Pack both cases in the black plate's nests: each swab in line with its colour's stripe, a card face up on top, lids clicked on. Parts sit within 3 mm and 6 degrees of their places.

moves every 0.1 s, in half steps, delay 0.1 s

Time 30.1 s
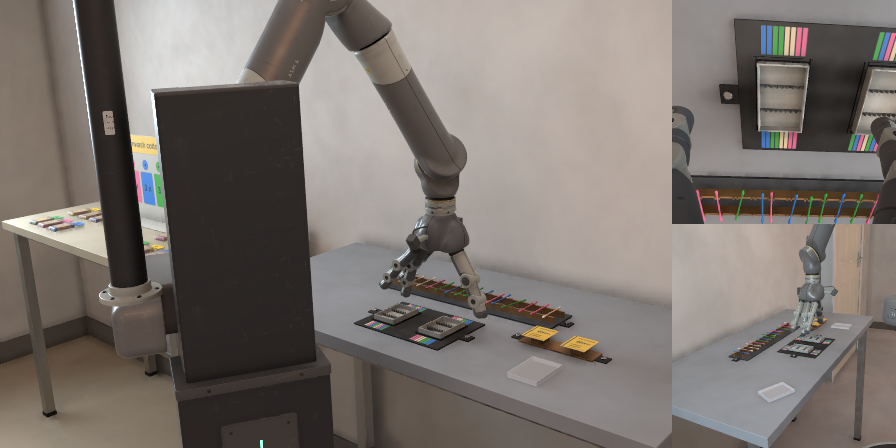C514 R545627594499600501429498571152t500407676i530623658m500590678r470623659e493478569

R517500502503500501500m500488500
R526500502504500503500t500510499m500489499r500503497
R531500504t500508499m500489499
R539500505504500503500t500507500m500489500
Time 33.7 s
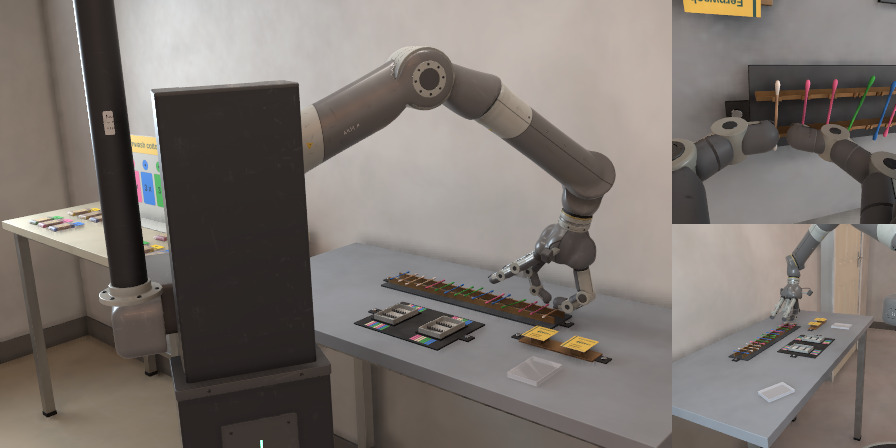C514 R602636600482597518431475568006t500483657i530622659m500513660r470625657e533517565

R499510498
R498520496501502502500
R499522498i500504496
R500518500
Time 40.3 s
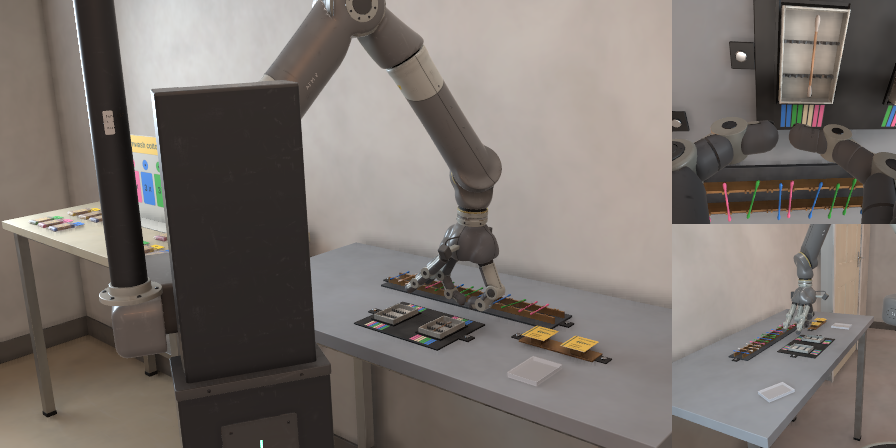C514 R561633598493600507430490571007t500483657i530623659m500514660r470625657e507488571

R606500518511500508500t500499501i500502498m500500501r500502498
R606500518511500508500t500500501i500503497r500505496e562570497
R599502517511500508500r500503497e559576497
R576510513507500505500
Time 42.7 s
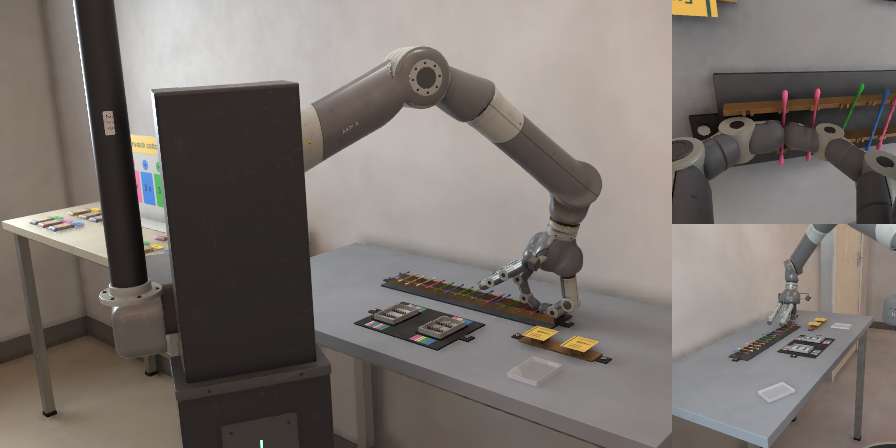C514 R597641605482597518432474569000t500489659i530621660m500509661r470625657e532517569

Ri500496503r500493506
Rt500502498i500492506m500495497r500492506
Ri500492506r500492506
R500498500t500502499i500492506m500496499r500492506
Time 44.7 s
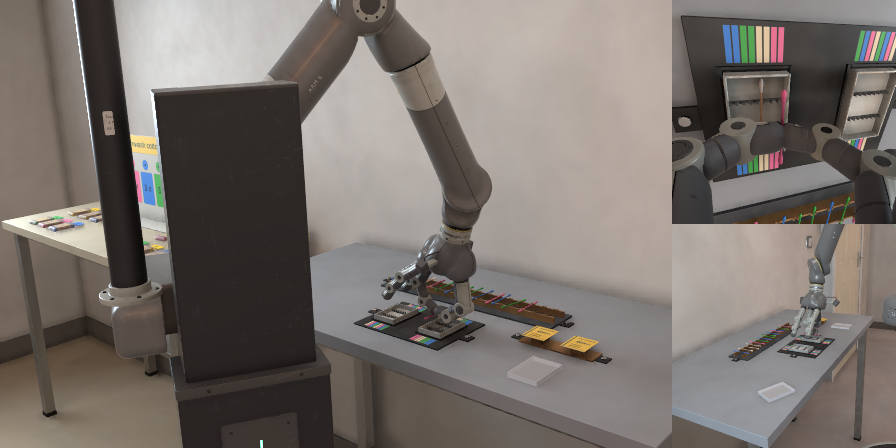C514 R542637596480596521433471568000t500489657i530604671m500506659r470604671e509486560

Rt500497500m500502500
Rt500496500m500504500
Rt500495500i500501499m500506500r500501499
Rt500494500i500511493m500509500r500511493
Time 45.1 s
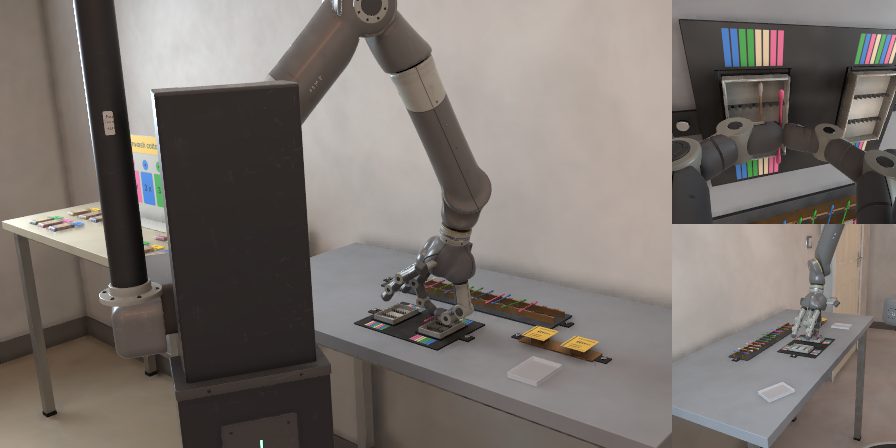C514 R542637596480596521433471568000t500487657i530604671m500508659r470604671e509487560

Ri500513492m500508501r500515490
Rt500496501i500512492r500515490
Ri500510493r500510492
Ri500508494r500506495
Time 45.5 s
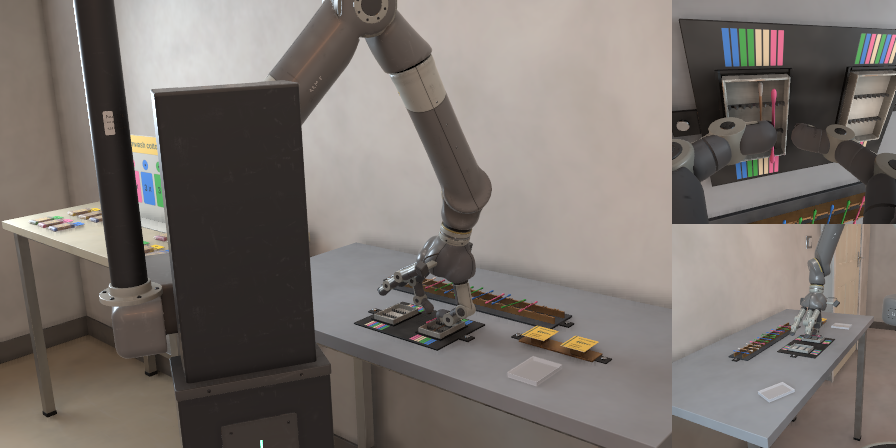C514 R542637596479596521433471568012t500482658i530617663m500517660r470620661e509487560

Rt500499500i500506495
Rr500502498
hold
Rr500501499
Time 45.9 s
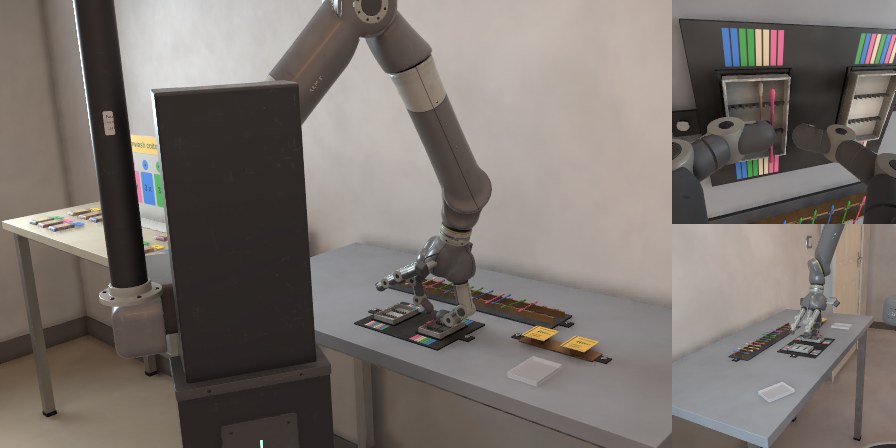C514 R542637596479596521433471568013t500481658i530624657m500517660r470624658e509487560

R498500501499500498500
R496502505495500494500
R494506505489500488500
R494506505486500485500
R496504502484500486500
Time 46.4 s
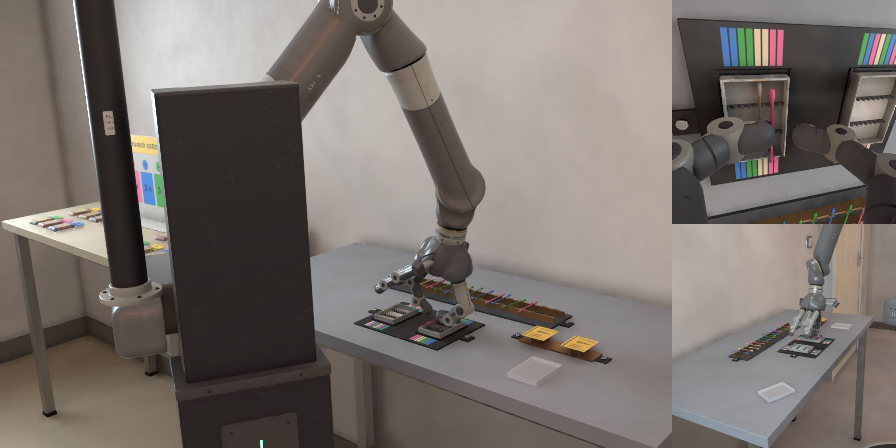C514 R541638597484597517432477569013t500481658i530624657m500517660r470625657e507486564

R498502501486500487500
R498502501486500487500
R498502501487500489500
R499502503490498489500
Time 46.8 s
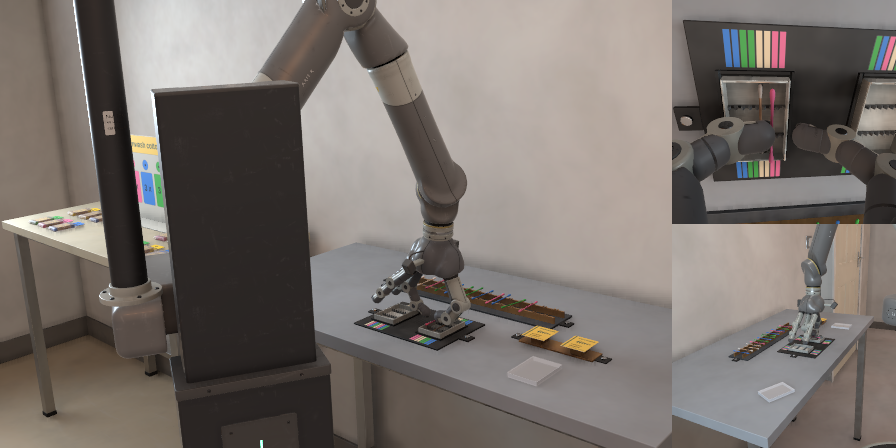C514 R541639597494600506430492571013t500481658i530624657m500517660r470625657e501484572

hold
R500500500497500499500
hold
hold
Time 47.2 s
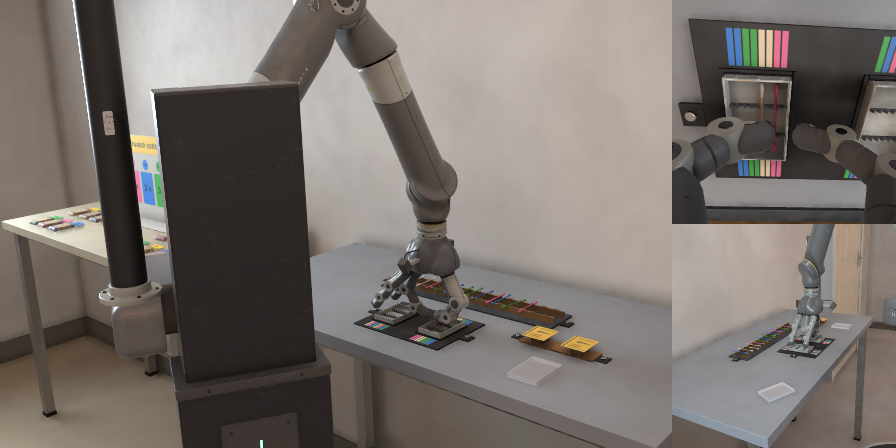C514 R541639597499600502430498571013t500481658i530624657m500517660r470625657e497484577

R510480502
R527464504504500503500t500503500m500497500
R557470514505500506500t500502500i500499501m500497499r500498502e519506488
R584486520509500509500t500503500i500501500m500497500r500500501e546528494
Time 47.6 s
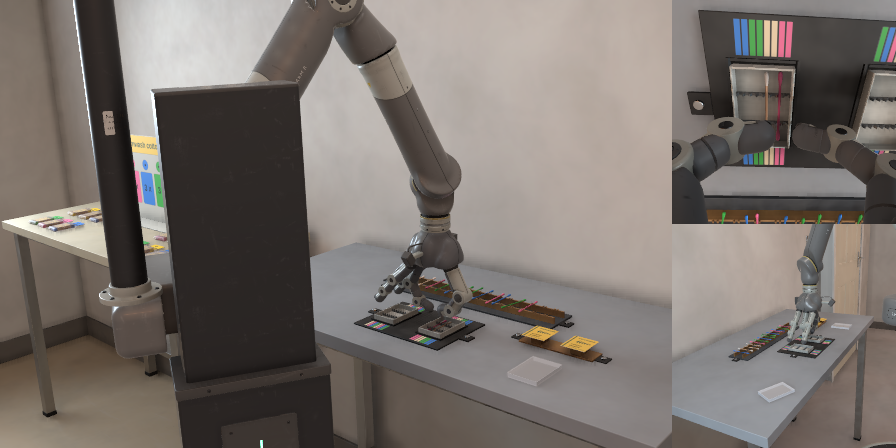C514 R543635598498600502430497571012t500481658i530624657m500517660r470625657e497482575

R598498524510500511500t500501500i500499501m500498499r500499501e562540493
R601500522509500509500t500501500i500500499m500499500r500500499
R602498524511498508500t500501499i500499501m500498499r500499500
R602498524512498510500t500501500i500504496m500500501r500503497
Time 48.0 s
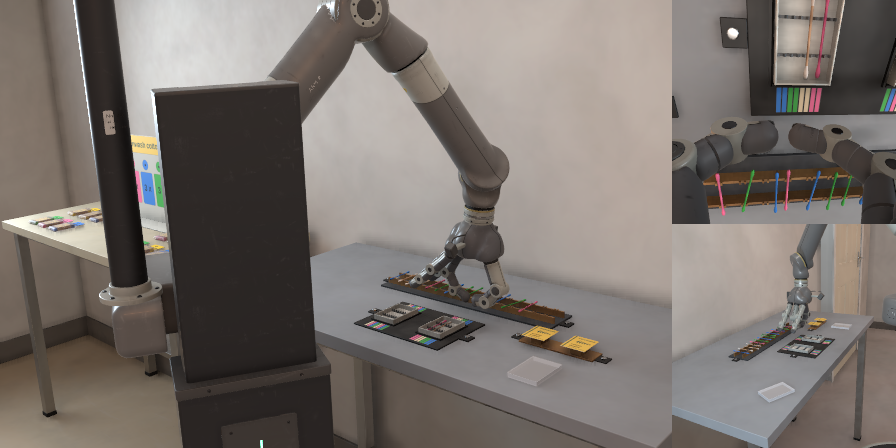C514 R564633603491599509430487571007t500483658i530622659m500514659r470622660e509491574

R601500522512500510500r500503497
R594504521511500508500i500503497r500503497
R572512517507500505500i500504497
R547516512505500502500r500506495
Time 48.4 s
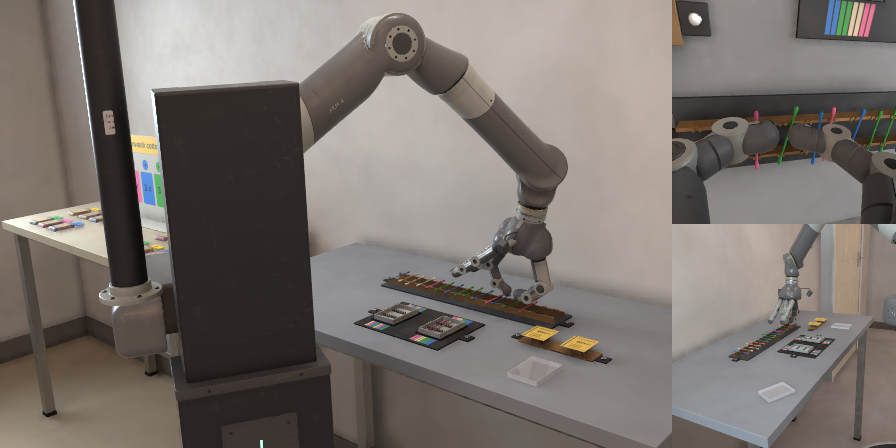C514 R586633608483597516431476568006t500484658i530622659m500514660r470619662e523506572

R522510507i500502498
Rr500507493
Rr500503497
Rr500502498
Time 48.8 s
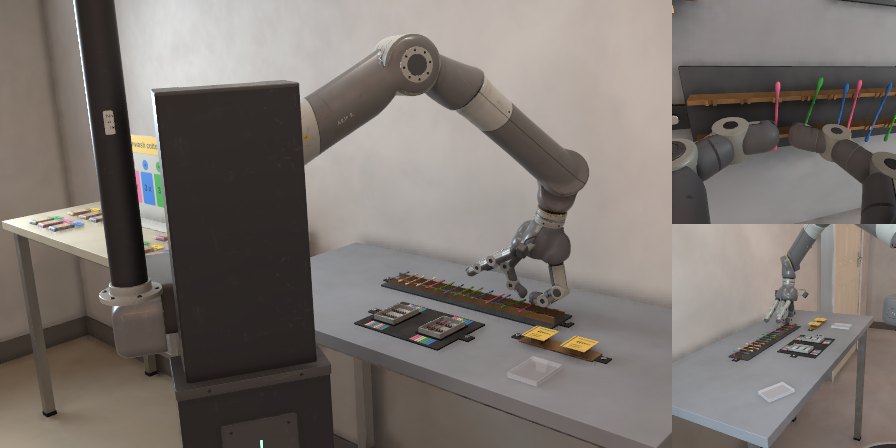C514 R592636609481597518431474568006t500484658i530625656m500514660r470623658e528512572

R500502500
R500512500500502500500r500504496
R500520500
R500522500
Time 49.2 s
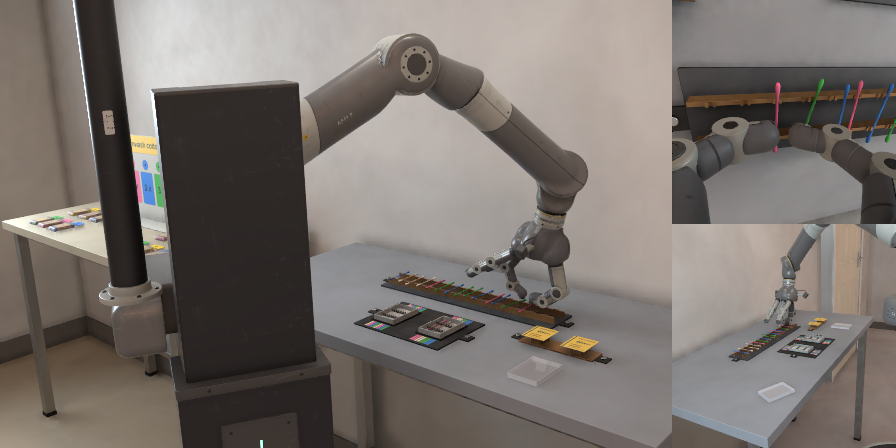C514 R592637609482597519432474568006t500484658i530625657m500514660r470622659e528513572

R499520498r500504496
hold
R500502500
hold
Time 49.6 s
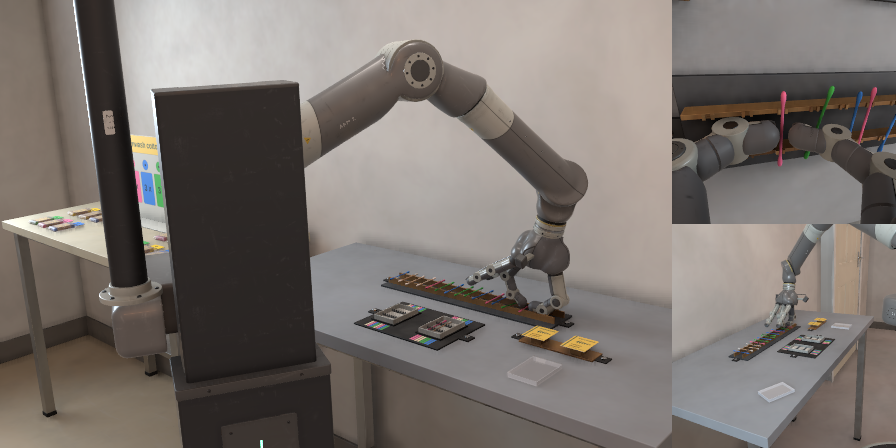C514 R592641609482597519432474568006t500484658i530625657m500514660r470622660e529515572

Rt500505500m500495500r500503497
hold
Rm500494499
Rt500504500
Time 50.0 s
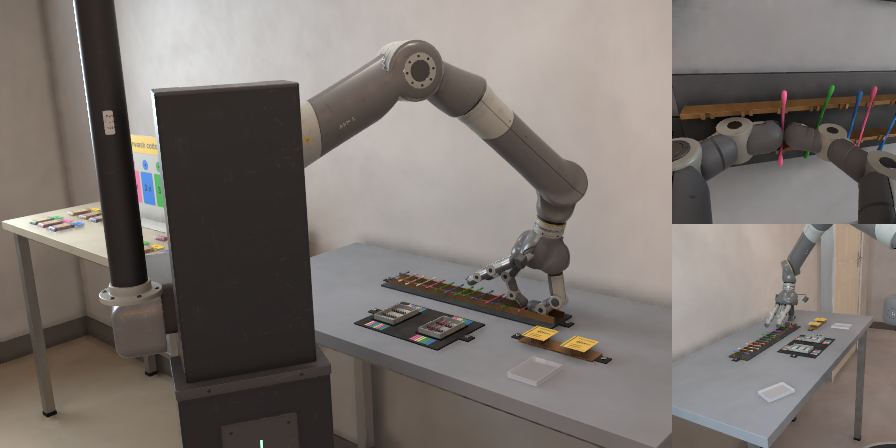C514 R592641609482597519432474568000t500487658i530625657m500510660r470621660e529515572

Rt500500499i500499501r500503497
Rt500501498i500494505m500496497r500500499
Ri500493506r500497502
Rt500502499i500493506m500496498r500497503
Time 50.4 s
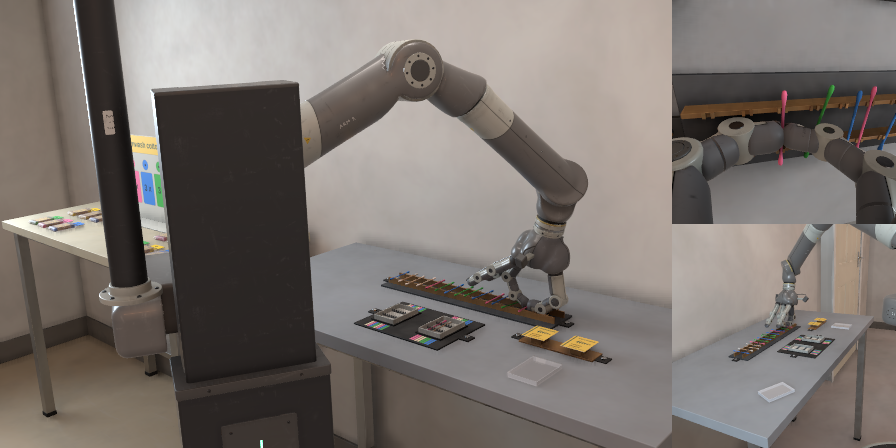C514 R592641609482597519432474568000t500488657i530622659m500507659r470618663e529515572

Ri500492506r500498501
R500492500t500502500i500492506m500498500r500499500
R500476500i500493505r500498501
R487466496i500494504r500494504
